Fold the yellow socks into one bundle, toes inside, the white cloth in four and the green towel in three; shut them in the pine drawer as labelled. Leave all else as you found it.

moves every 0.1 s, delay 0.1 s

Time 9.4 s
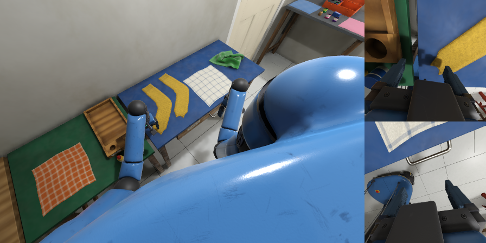C562 R567687363500600500587500549094e545651290 L451684329500600500587500550094e447647252

hold
R500497500 L500497500
R500490500e500491500 L500490500e500491500
R500482500e500482500 L500482500e500482500
R500477500e500478500 L500477500e500478500
R500475499e500479501 L500475499e500479501
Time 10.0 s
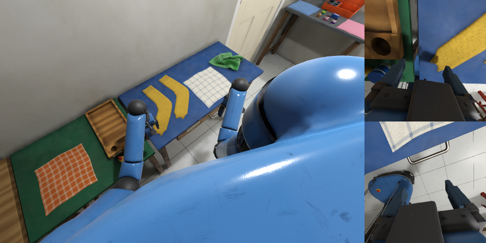C562 R567687363500600500587500550094e545653290 L451683329500600500587500550094e447648252

R500477500e500480501 L500477499e500480500
R500480500e500480500 L500480500e500480500
R500481500e500480500 L500481500e500480500
R500485500e500480499 L500485500e500480499
R500492500e500487498 L500492500e500487498
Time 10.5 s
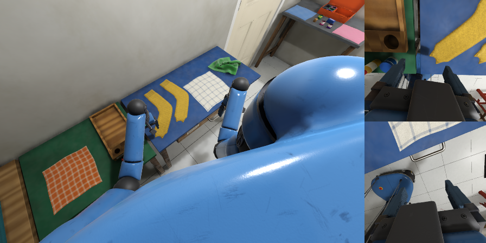C562 R567686363500600500587500550094e545652290 L451682329500600500587500550094e447648252

hold
hold
hold
hold
hold
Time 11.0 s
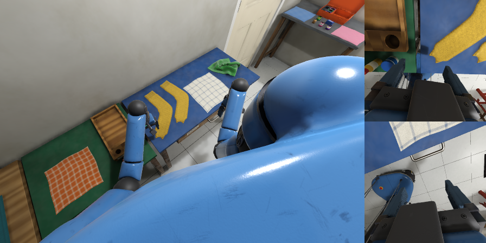C562 R567687363500600500587500550094e545651290 L451684329500600500587500550094e447647252

B501496501
B503489503
B505480505
B507471507
B509462509
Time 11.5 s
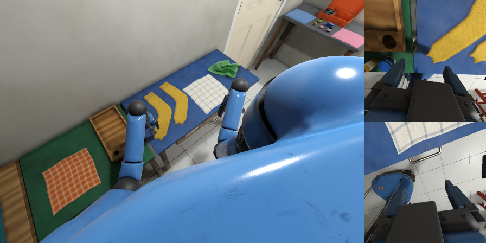C562 R567687364500600500587499550094e545651290 L452684329500600500587499550094e447647252

B511455512
B513450513
B514445514
B515442515
B515440516
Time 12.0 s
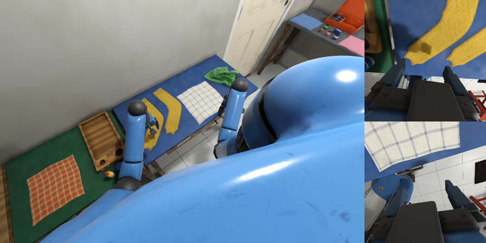C562 R567687364500600500587500550094e543651288 L451684329500600500587500550094e445647250

B515439516
B515438516
B515440516
B515443515
B514448513
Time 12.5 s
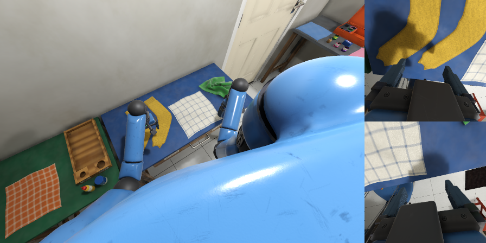C562 R566688363500600500587500550094e542651287 L451684329500600500587500550094e444647250

B512453512
B510460511
R499498498 B508468509
B506476506
B503484504
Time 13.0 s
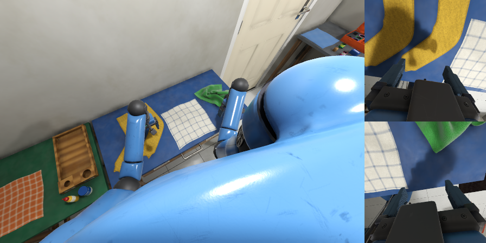C562 R566688363500600500587500550094e543651288 L451684328500600500587500550094e445646250

B501493502
B504498500
B511499500
B519497500
B526495500
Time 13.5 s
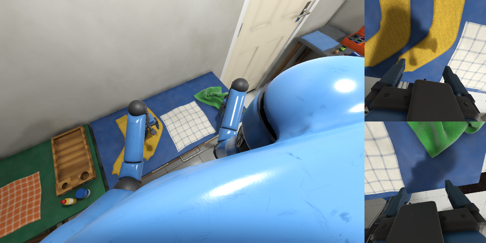C562 R567687364500600501587500550094e545652291 L451683330500600500587500550094e447647253

B530494500
B531494500
B529495500
B523496500
B515497500
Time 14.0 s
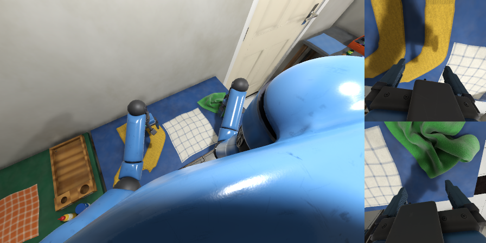C562 R567688363500600500587500550094e545651287 L451684328500600500587500550094e448646249

B507499500
hold
hold
hold
hold
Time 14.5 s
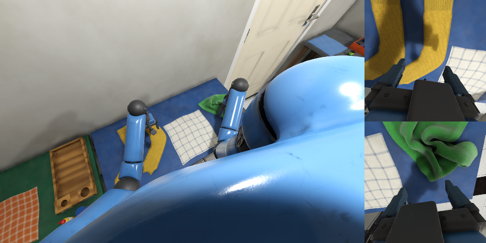C562 R567687364500600500587500550094e545651290 L451684329500600500587500550094e447647252

hold
hold
L500500500
hold
hold
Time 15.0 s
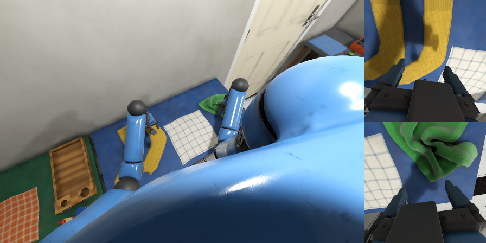C562 R567687363500600500587500550094e545651290 L451684329500600500587500550094e447647252

R491500500504497499460 L500501496504505500460
R481501500507493498460 L500502493507511500460
R469502499505488499460 L500503490505515500460
R460502499502485500500 L499503488502517501500
R458503500498484500460 L499503488500518501460
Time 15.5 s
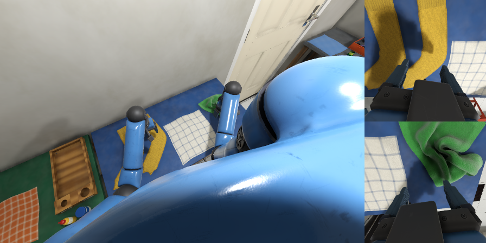C562 R556688364501600507579495561079e542653285 L451685326500600507594497533072e447649246

R459503500494485501464 L500504488500518501472
R458503501495484501500 L500504489500518501500
R455504500498483500500 L500504488500518501500
R453503500500483500500 L500503487500518501500
R453502500501483501500 L500503487500518501500
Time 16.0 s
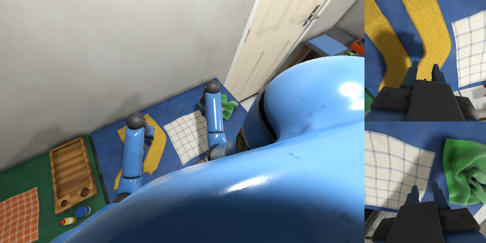C562 R532690363501600501557499582036e538652285 L451687318501600507600499498036e446651238

R453503500501482501500 L500503488500518502500
R454504500501482501500 L500504488500518502500
R454503500501482501500 L500504488499518501500
R453503500500483500500 L500504488498517501500
R453503500500483500500 L500503488497517501500
